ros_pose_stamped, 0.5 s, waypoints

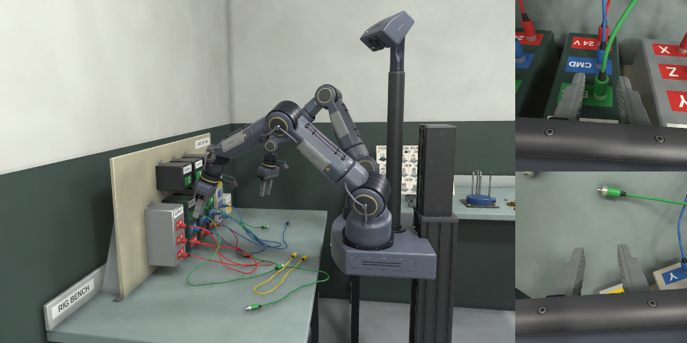R 485 -360 162, 19 -9 -98, 42 91 0, 34. L 645 81 181, 36 0 -93, 1 100 0, 34. Base. Camera 137 1500 574, 20 -97 -16, -98 -20 -2
right_pose: {position: {x: 0.4853, y: -0.3601, z: 0.1620}, orientation: {x: 0.212, y: 0.972, z: -0.022, w: 0.102}}
right_gripper: {position: 0.0342}
left_pose: {position: {x: 0.6449, y: 0.0813, z: 0.1806}, orientation: {x: 0.004, y: 0.983, z: 0.000, w: 0.183}}
left_gripper: {position: 0.0335}
base: {forward: 0.0000, left: 0.0000, turn_left: 0.000}

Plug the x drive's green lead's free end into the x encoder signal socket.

right_pose: {position: {x: 0.4846, y: -0.3600, z: 0.1625}, orientation: {x: 0.212, y: 0.972, z: -0.022, w: 0.102}}
left_pose: {position: {x: 0.5535, y: 0.0961, z: 0.2523}, orientation: {x: 0.269, y: 0.945, z: -0.050, w: 0.179}}
base: {forward: 0.0001, left: 0.0000, turn_left: 0.000}
